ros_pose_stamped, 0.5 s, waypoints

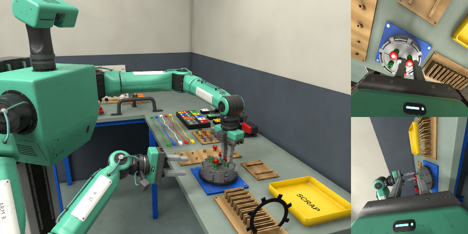R 535 4 148, 85 50 -16, -14 -8 -99, 40. L 666 184 106, -1 0 -100, 74 -67 0, 21. Base. Camera 714 -750 585, -25 91 -33, 97 26 0
right_pose: {position: {x: 0.5346, y: 0.0044, z: 0.1478}, orientation: {x: -0.662, y: 0.377, z: -0.321, w: 0.562}}
right_gripper: {position: 0.0405}
left_pose: {position: {x: 0.6660, y: 0.1841, z: 0.1058}, orientation: {x: -0.914, y: -0.405, z: 0.004, w: 0.000}}
left_gripper: {position: 0.0207}
base: {forward: 0.0000, left: 0.0000, turn_left: 0.000}

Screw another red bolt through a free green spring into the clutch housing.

right_pose: {position: {x: 0.5345, y: 0.0044, z: 0.1469}, orientation: {x: -0.662, y: 0.377, z: -0.321, w: 0.562}}
left_pose: {position: {x: 0.6661, y: 0.1838, z: 0.1058}, orientation: {x: -0.993, y: 0.116, z: 0.002, w: -0.004}}
left_gripper: {position: 0.0147}
base: {forward: -0.0001, left: -0.0001, turn_left: 0.000}
